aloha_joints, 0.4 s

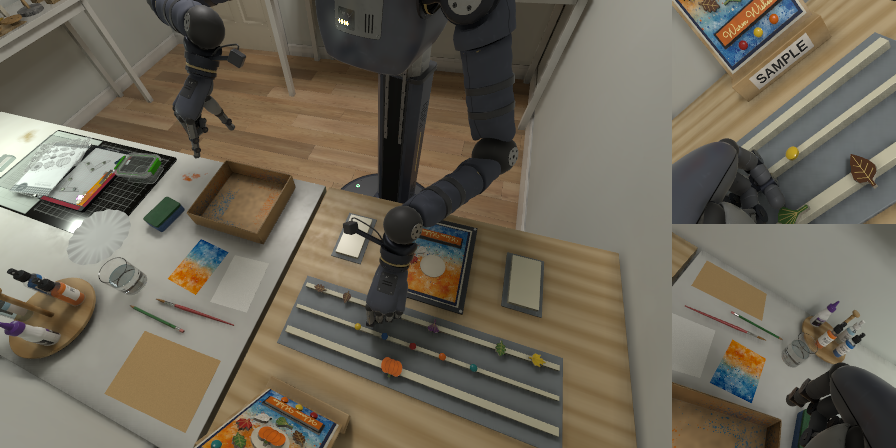R joints 78 53 -80 129 49 -86 75, 481 -167 242, 0 0 -100, 100 0 0, 65, tips 15 -8 124, 15 99 126, 6 44 74, -10 40 66, -21 39 59. L joints 6 26 -10 100 8 -68 32, 531 321 7, 2 1 -100, -96 -28 -2, 10, tips 17 -28 106, 18 -63 107, 6 -43 73, -9 -40 65, -21 -39 58. Torso joints 718. Base. Camera 726 445 705, -39 -41 -83, -60 79 -11
[0.103, 0.456, -0.170, 1.751, 0.133, -1.180, 0.557, 0.10, 0.017, -0.028, 0.106, 0.018, -0.063, 0.107, 0.006, -0.043, 0.073, -0.009, -0.040, 0.065, -0.021, -0.039, 0.058, 1.358, 0.923, -1.390, 2.259, 0.856, -1.493, 1.315, 0.67, 0.015, -0.008, 0.124, 0.015, 0.099, 0.126, 0.006, 0.044, 0.074, -0.010, 0.040, 0.066, -0.021, 0.039, 0.059, 0.718, 0.000, 0.000, 0.000]

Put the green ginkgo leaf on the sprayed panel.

[0.103, 0.480, -0.165, 1.785, 0.176, -1.201, 0.529, 0.00, 0.017, -0.031, 0.105, 0.019, -0.058, 0.106, 0.006, -0.043, 0.068, -0.010, -0.040, 0.061, -0.021, -0.039, 0.055, 1.358, 0.922, -1.390, 2.259, 0.856, -1.493, 1.315, 0.67, 0.015, -0.008, 0.124, 0.015, 0.103, 0.124, 0.006, 0.044, 0.074, -0.010, 0.040, 0.065, -0.021, 0.039, 0.059, 0.718, 0.000, 0.000, 0.000]
